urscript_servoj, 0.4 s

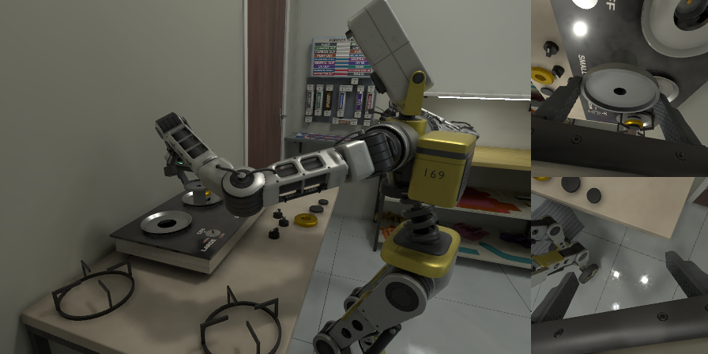R joints 115 115 -93 121 -69 93 -43, 275 -413 235, 28 38 -88, 80 -59 0, 110. L joints 64 57 -40 74 -86 100 -61, 506 360 210, 12 -45 -88, 96 27 0, 89. Torso joints 401. Base. Camera -187 874 517, 61 -73 -32, -77 -64 2
servoj([2.0113, 2.0146, -1.6171, 2.1122, -1.1962, 1.6226, -0.7484]) # right
rq_move(0) # right
servoj([1.1152, 1.0035, -0.6902, 1.3001, -1.4982, 1.7424, -1.0565]) # left
rq_move(48) # left
set_torso([0.401])
set_base([0.000, 0.000, 0.0000])

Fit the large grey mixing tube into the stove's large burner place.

servoj([1.2674, 0.8360, -0.7628, 0.7583, -1.6683, 1.6783, -1.2856]) # left
rq_move(69) # left
set_base([0.000, 0.000, -0.0004])
